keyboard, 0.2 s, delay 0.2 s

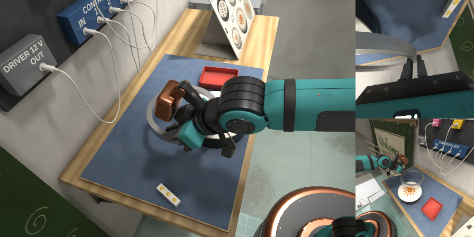R -55 455 350, -66 69 29, -40 1 -92, 12. Camera 580, -6 75 66, 100 7 0

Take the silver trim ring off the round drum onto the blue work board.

> a25 f23 s10 q2 x12
